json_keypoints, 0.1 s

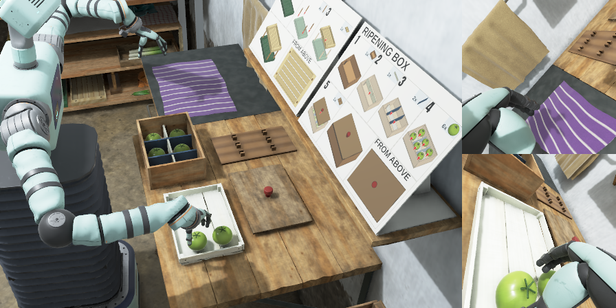R 485 -390 66, 0 0 -100, 61 79 0, 69, tips 13 -1 105, 18 80 106, 4 80 106. L 395 363 258, 0 -1 -100, -100 -9 0, 81, tips 12 8 104, 18 -87 105, 3 -87 106. Base. Camera 438 -1366 1149, 12 77 -63, 99 -15 0
{"right": {"points": [485.0, -389.8, 186.1, 458.2, -424.6, 66.0, 512.4, -354.6, 66.2], "thumb": [12.9, -1.2, 104.9], "index": [17.9, 80.0, 105.5], "middle": [3.8, 79.9, 105.6]}, "left": {"points": [394.9, 364.2, 377.5, 345.4, 358.5, 257.3, 445.5, 368.0, 257.7], "thumb": [12.5, 7.5, 103.8], "index": [17.5, -86.5, 105.1], "middle": [2.9, -87.0, 105.5]}, "base": [0.0, 0.0, 0.000]}

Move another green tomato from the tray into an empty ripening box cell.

{"right": {"points": [485.9, -389.8, 162.5, 459.1, -424.9, 42.4, 513.6, -354.5, 42.6], "thumb": [13.2, -1.4, 105.1], "index": [17.9, 80.6, 105.5], "middle": [3.9, 80.3, 105.7]}, "left": {"points": [394.8, 364.0, 377.6, 345.3, 358.3, 257.4, 445.5, 367.7, 257.9], "index": [17.5, -86.5, 105.3], "middle": [3.0, -87.1, 105.5]}, "base": [0.1, 0.2, 0.000]}
